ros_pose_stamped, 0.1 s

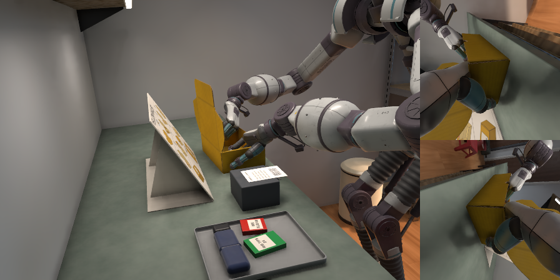R 699 -123 41, 77 17 -62, -23 97 -1, 4, tips 20 48 151, 29 72 153, 6 73 153. L 650 116 32, 77 22 -59, -22 97 8, 11, tips 21 -42 154, 30 -73 154, 6 -73 154. Base. Camera 751 1185 489, -2 -95 -32, -100 5 -8
right_pose: {position: {x: 0.6991, y: -0.1229, z: 0.0412}, orientation: {x: -0.105, y: 0.893, z: 0.045, w: 0.435}}
right_gripper: {position: 0.0042}
right_thumb: {thumb_x: 0.0204, thumb_y: 0.0483, thumb_z: 0.1505}
right_index: {index_x: 0.0290, index_y: 0.0723, index_z: 0.1526}
right_middle: {middle_x: 0.0059, middle_y: 0.0735, middle_z: 0.1526}
left_pose: {position: {x: 0.6504, y: 0.1155, z: 0.0319}, orientation: {x: -0.080, y: 0.889, z: 0.086, w: 0.443}}
left_gripper: {position: 0.0106}
left_thumb: {thumb_x: 0.0213, thumb_y: -0.0417, thumb_z: 0.1539}
left_index: {index_x: 0.0296, index_y: -0.0727, index_z: 0.1543}
left_middle: {middle_x: 0.0057, middle_y: -0.0728, middle_z: 0.1543}
base: {forward: 0.0000, left: 0.0000, turn_left: 0.000}

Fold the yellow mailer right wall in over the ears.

right_pose: {position: {x: 0.7009, y: -0.1226, z: 0.0320}, orientation: {x: -0.105, y: 0.888, z: 0.046, w: 0.446}}
right_gripper: {position: 0.0000}
right_thumb: {thumb_x: 0.0240, thumb_y: 0.0658, thumb_z: 0.1436}
right_index: {index_x: 0.0290, index_y: 0.0608, index_z: 0.1491}
right_middle: {middle_x: 0.0063, middle_y: 0.0693, middle_z: 0.1509}
left_pose: {position: {x: 0.6507, y: 0.1131, z: 0.0290}, orientation: {x: -0.073, y: 0.884, z: 0.078, w: 0.456}}
left_gripper: {position: 0.0000}
left_thumb: {thumb_x: 0.0213, thumb_y: -0.0522, thumb_z: 0.1509}
left_index: {index_x: 0.0296, index_y: -0.0725, index_z: 0.1543}
left_middle: {middle_x: 0.0057, middle_y: -0.0729, middle_z: 0.1543}
